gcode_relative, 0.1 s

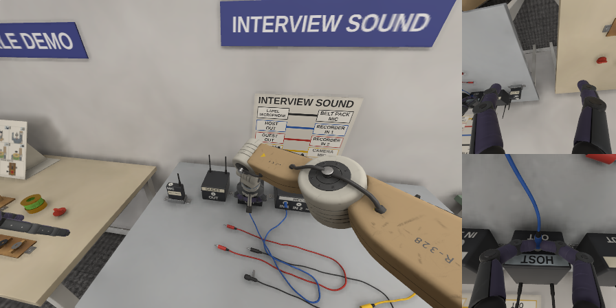R 591 -121 38, 37 -10 -92, 25 97 0, 5, tips 0 -12 131, 0 9 131. L 410 422 199, 47 -17 -87, 35 94 0, 126, tips 0 75 146, 0 -74 147. Base. Head -5 32. Camera 109 -5 561, 84 -7 -53, -9 -100 0

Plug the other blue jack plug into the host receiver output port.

T1 G91 G1 X0.0 Y0.0 Z0.0 A0.0 B0.0 C0.0 S13.5
T1 M100 (thumb) 0.0 -2.4 -0.1
T1 M100 (index) 0.0 2.8 -0.2
